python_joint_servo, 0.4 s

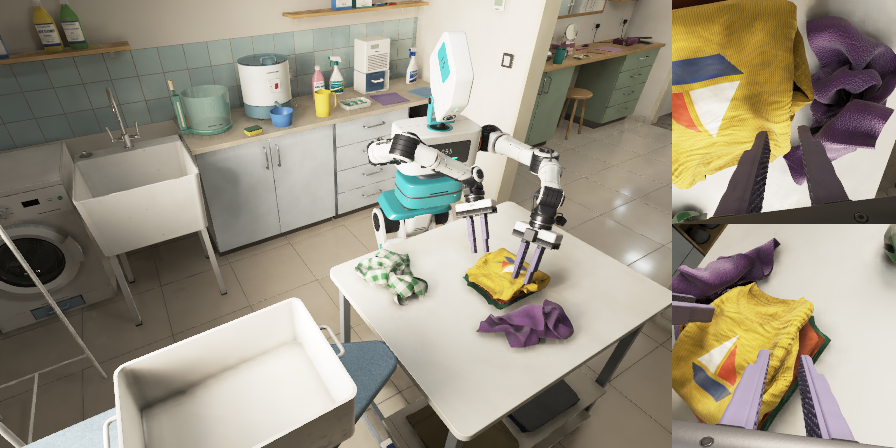R joints 119 7 -116 112 -111 78 165, 506 -28 96, 67 -13 -73, -65 -59 -48, 31. L joints 95 9 -90 48 -83 70 -35, 672 15 102, 27 -31 -91, 93 31 18, 31. Torso joints 261. Base. Camera 1408 -749 952, -80 19 -57, 25 97 -3
right.servo_j([2.072, 0.116, -2.030, 1.949, -1.943, 1.353, 2.882])
right.gripper.move(0.031)
left.servo_j([1.663, 0.157, -1.565, 0.846, -1.446, 1.225, -0.606])
left.gripper.move(0.031)
torso.move(0.261)
base.move(0.000, 0.000, 0.000)

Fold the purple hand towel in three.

right.servo_j([2.147, 0.112, -1.969, 2.000, -1.854, 1.395, 2.893])
right.gripper.move(0.032)
left.servo_j([1.711, 0.204, -1.551, 0.909, -1.432, 1.271, -0.580])
left.gripper.move(0.034)
torso.move(0.260)
